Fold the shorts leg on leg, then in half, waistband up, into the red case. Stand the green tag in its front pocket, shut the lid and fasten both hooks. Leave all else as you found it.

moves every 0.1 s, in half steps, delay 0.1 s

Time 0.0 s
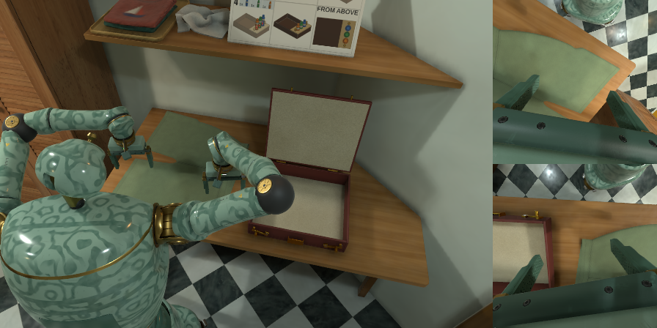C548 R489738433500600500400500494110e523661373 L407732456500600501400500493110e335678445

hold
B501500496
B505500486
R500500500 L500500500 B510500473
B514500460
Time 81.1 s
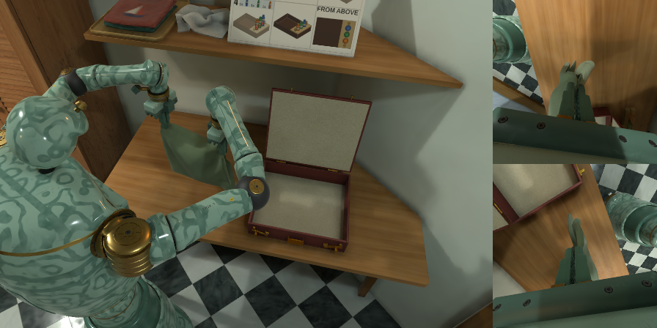C548 R488709450500600500455500411004e510676385 L435707481500600500551500586004e364667489

hold
hold
B501499500
B502494502
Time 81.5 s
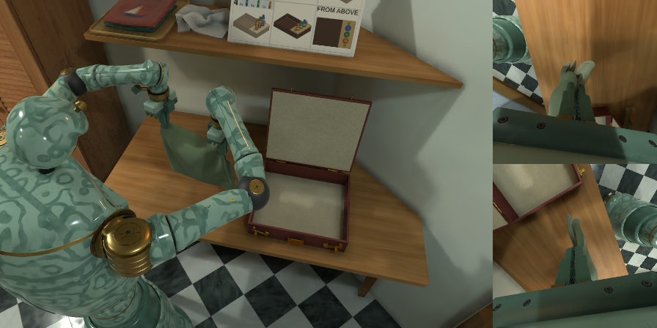C548 R488709450500600500456500410004e510676385 L436707481501600500551500586004e365667489

B503487505
B505479507
R504498497500500500500 B508472509
B510465512
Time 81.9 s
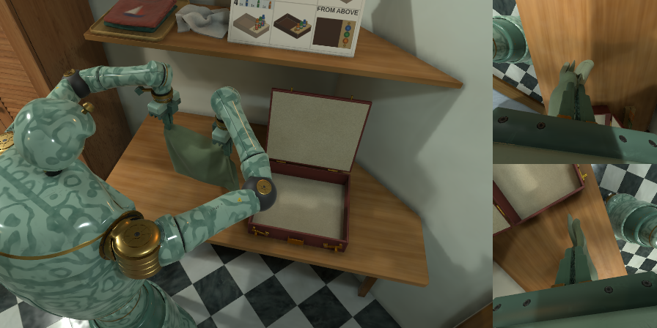C548 R493709449500600500457500410004e515676384 L440707480501600500550500587004e368667487

R503500499 B512459515
B514452517
B515447519
B516442520
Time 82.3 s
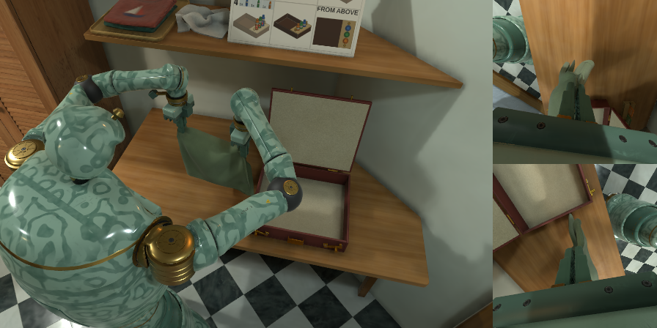C548 R508709448500600500461500408004e532676384 L453707476501600500545500589004e380667480

B517438521
B519435523
B520433523
B519433523
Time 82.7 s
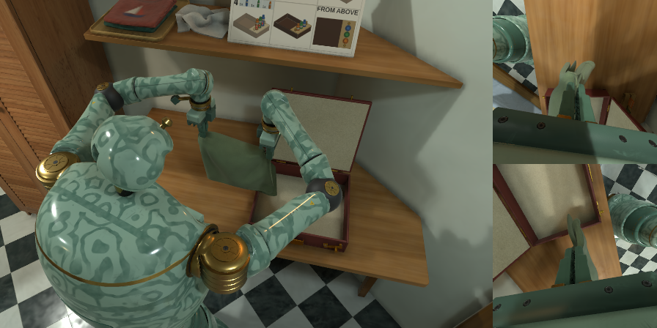C548 R529709446500600500467500405004e556676384 L473707470501600500539500592004e399667470

B520431524
B520433524
B519432524
B518435523
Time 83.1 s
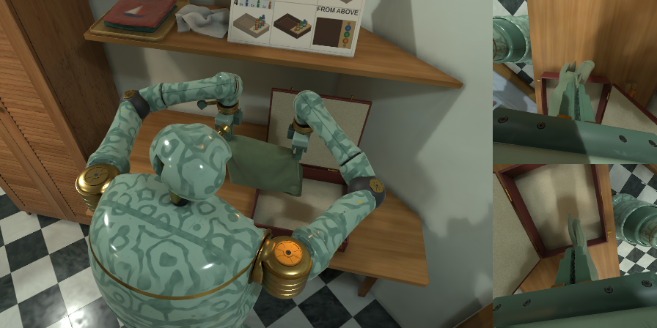C548 R553709446500600500474500403004e584676386 L495707466500600500533500595004e421667461

B518437522
B517440520
B516445519
B515450518
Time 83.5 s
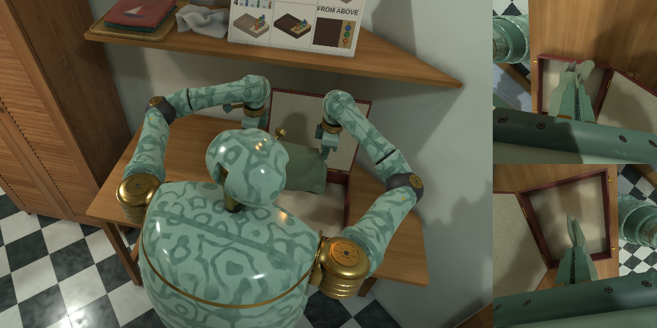C548 R576709448500600500481500402004e615676391 L517707464500600500526500597004e446667452

B512457515
B510461513
B509468511
B507476508
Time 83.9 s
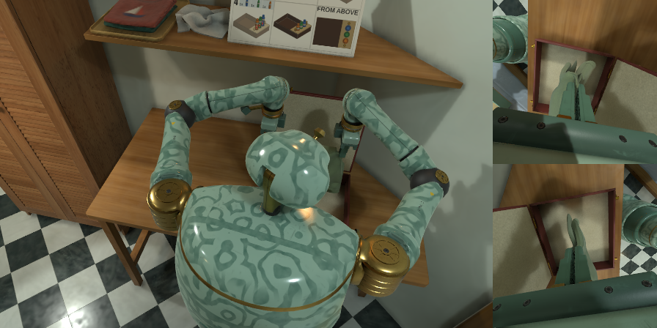C548 R588709450500600500485500401004e627676394 L528707463500600500522500598004e457667449

B505483506
B503490504
hold
hold
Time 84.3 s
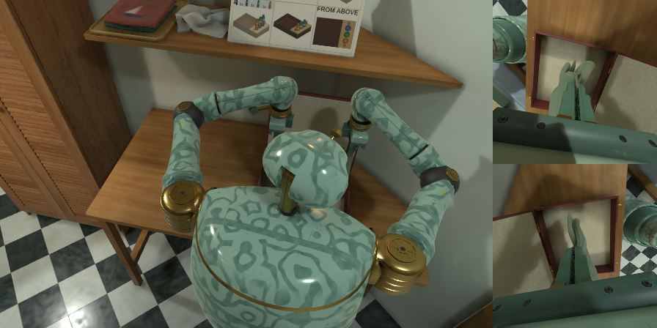C548 R593709451500600500487500401004e635676396 L533707463500600500521500598004e463667448

hold
hold
hold
hold
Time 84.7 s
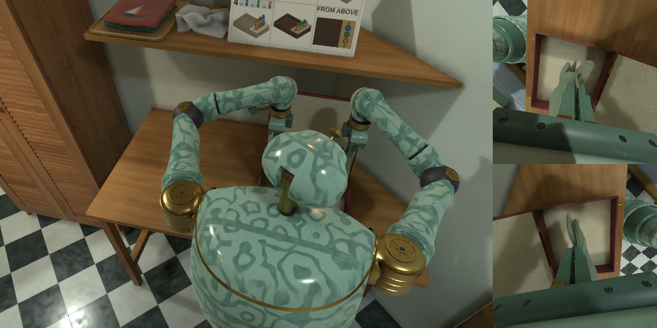C548 R593709451500600500487500401004e635676396 L533707463500600500521500598004e463667448

hold
hold
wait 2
R501514503503500499500 L501514503503500499500
R501530507505500498500 L501530507505500498500
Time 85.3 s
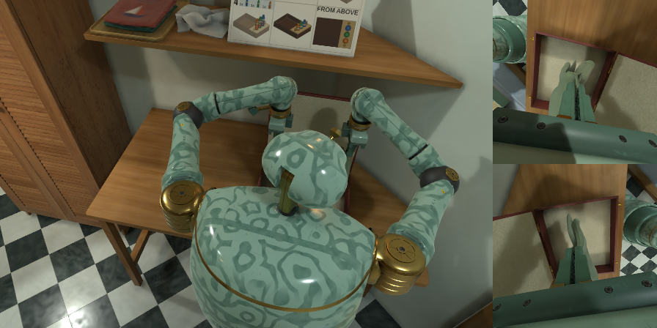C548 R593709451500600500487500401004e634676396 L533707463500600500521500598004e463667448

R501536510508500498500 L500536512507500499500
R502532513508502498500 L501534514510500499500
R504530514508502498500 L503530515510500499500
R503528515508500498500 L502528517507500499500
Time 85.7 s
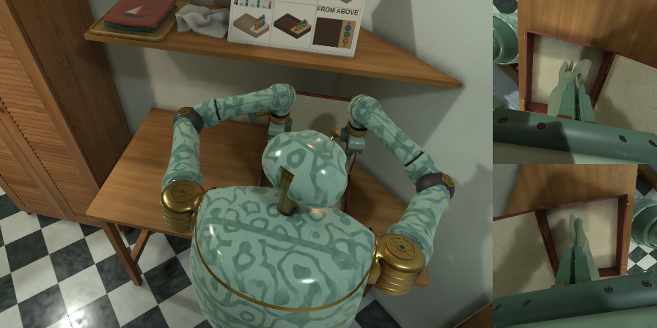C548 R593717453501600505486505401004e634684395 L533715466502600506521494598004e463675448

R504526518508500498500 L504526518507500499500
R504524521508500498500 L503524520508500498500
R504518521508500498500 L504518521508502498500
R504516521508500498500 L503514523507500499500
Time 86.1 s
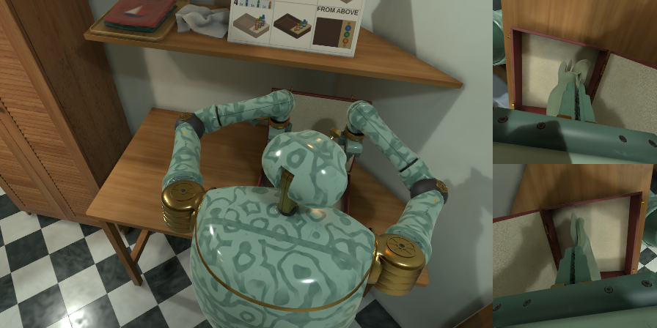C548 R594723458502599510486511402004e631690395 L534721471503599511521489597004e463679448

R506512526508500498500e485526503 L505512528507500499500
R507508532507500499500 L506510533508500498500
R508506539507500499500 L508508539508500498500
R509504544508500498500 L509504544507500499500
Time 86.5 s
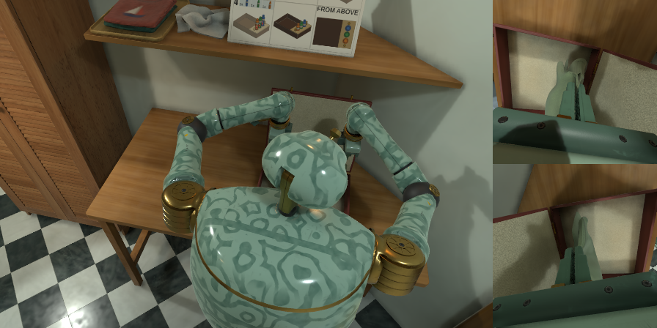C548 R595725463503599515486515402004e629694396 L535723476504599515521485596004e465682447

R512504548508500498500 L510504547507500499500
R511502550508500498500 L509504549510500499500
R509502544508500498500 L508504546510500499500
R508502539508500498500 L508502539508500498500
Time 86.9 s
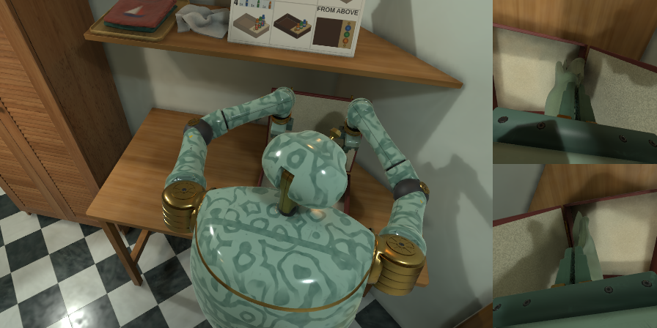C548 R597727473504598519486519403004e623694399 L538725487504598520522480596004e469684447

R507504532511500497500 L507504529508500498500
R505506519 L504506518508498498500
R502510505505500498500 L500510504
R498512492 L498514492
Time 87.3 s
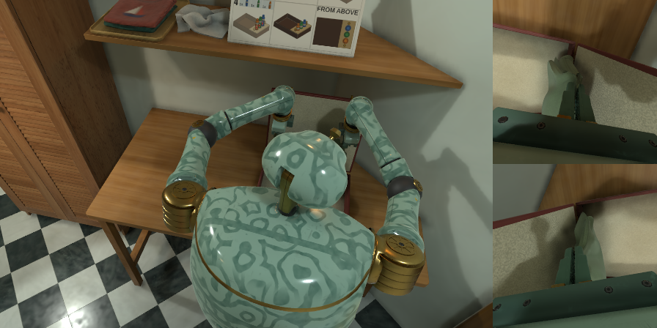C548 R599729480505597524486525404004e619695401 L539727493506597525521474594004e472686447

R496518482 L495520481
R496522475 L493522475
R495522472 L494522474
R493524471 L493524471
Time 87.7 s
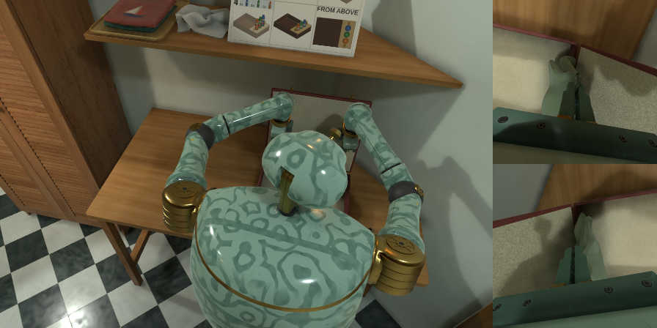C548 R598733477506597525486526404004e622698399 L538731490506597525520474594004e470688446

R494522474 L492522473e486522492
R494522474 L493522475502500501500e486522492
R494522474503500499500 L494522474
R497524473 L493524471503500499500
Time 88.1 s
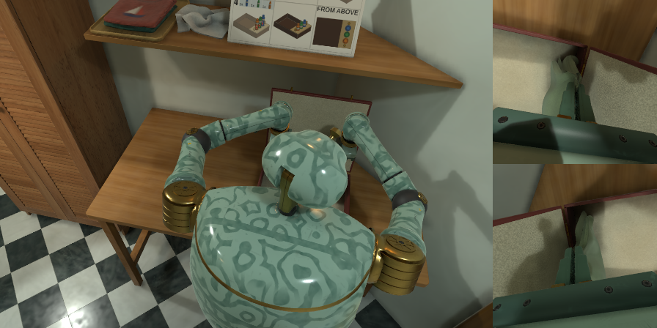C548 R597738472506597525486526404004e624702395 L537736485506596526520474594004e466692445

R495524472 L492522473
R493524471 L493524471
R493524471503500499500 L493524471502500501500
R494524469 L493524468
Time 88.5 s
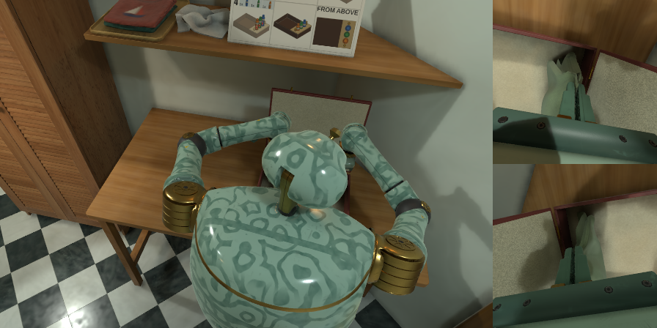C548 R595744465506596527486527405004e628708388 L536742478506596527520472594004e462696443

R494524469 L493524468503500499500
R493522471501500498500e505524475 L493522471
R496514482 L495514481
hold
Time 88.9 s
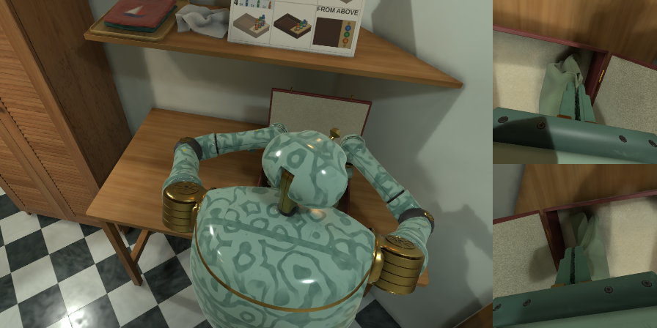C548 R594750459507596528486529405004e629713384 L534748472507596528520471593004e459699442

hold
hold
R499498497502500501500
R499498497
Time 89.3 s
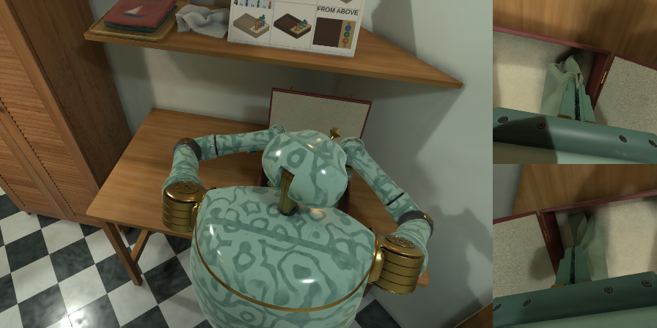C548 R594750459507596528486529405004e629713384 L534748472507596528520471594004e459699442

hold
hold
hold
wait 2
R497512485 L495512484
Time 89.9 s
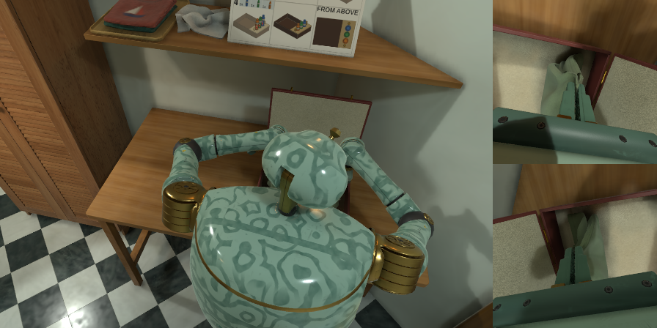C548 R594750459506596528486529405004e629713384 L534748472507596528520471594004e459699442

R494526469 L493526468
R492532461 L489532462
R493530464 L491530463
R492532466 L491532463
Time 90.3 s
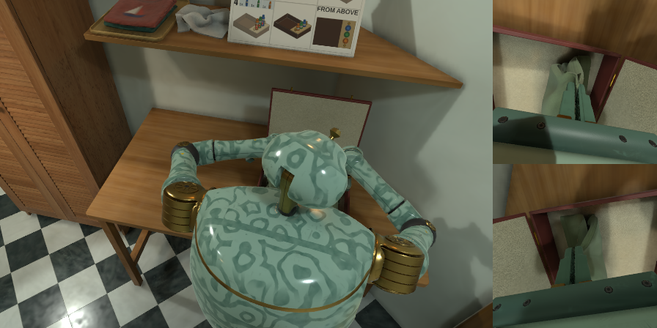C548 R593755452506596529486529405004e631716380 L533753466507596528520471593004e458702440

R494530467 L492528466
R493528464 L492526466
R492526466 L494526467
R493526468 L493528468
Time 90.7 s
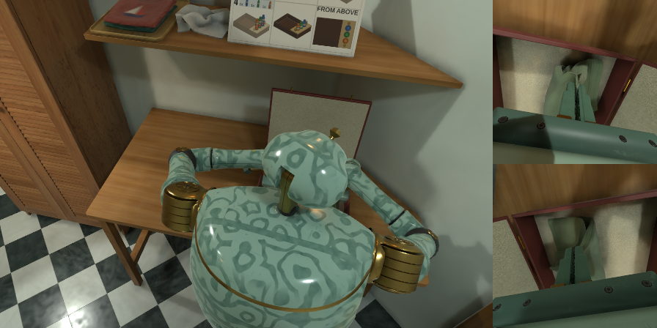C548 R591762445506596529486529405004e632719374 L531760458506596528520471593004e455706438

R494526469 L493526468
R494524469498500499500 L492524470
R494524469 L492522470499500502500
R494524469497500501500 L492524470497500501500
